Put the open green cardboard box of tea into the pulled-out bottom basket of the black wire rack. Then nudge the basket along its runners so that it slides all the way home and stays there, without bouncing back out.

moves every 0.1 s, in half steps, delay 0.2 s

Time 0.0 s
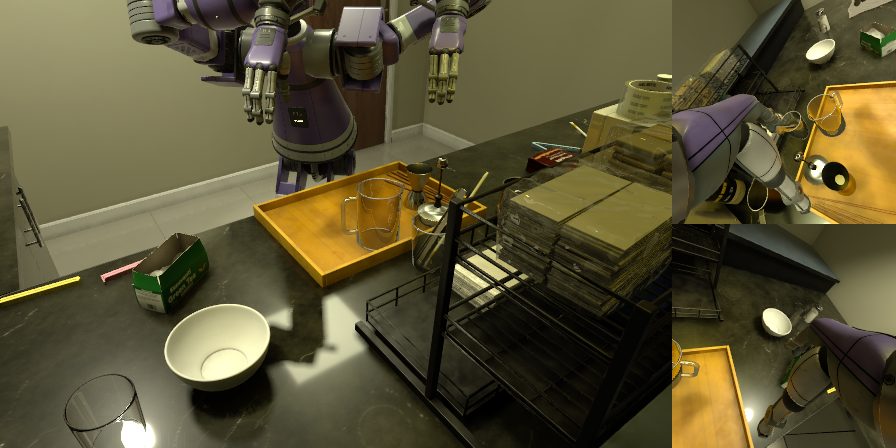C532 R472567460500600500478500402096t515488623i521606624m504606625r487607622e406534507 L552568487500600500522500598096t515512623i521394624m504394625r487393622e586535578

hold
R495500504 L498500499498502501500
R486500508e484490509 L496502495497504503500
R470500517e468478520 L492504488493510504500
R453500526e453482524 L487506483488516508500
R435500535e433496528 L483510476482520511500
R422500541 L480512473481524512500
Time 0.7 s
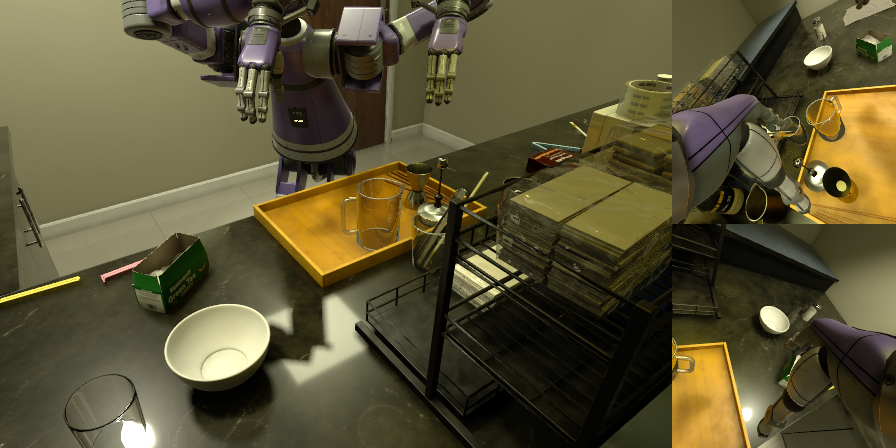C532 R467567463500600500478500402096t515488623i521606624m504606625r487607622e402532509 L550569485497600496527505596096t515512623i521394624m504394625r487393622e587537577

R415500545 L478512469479526512500
R414500548 L478512469479526512500
R413500550 L478514469479528512500
R416498547 L478512469479526512500
R421500544 L478514467479526512500
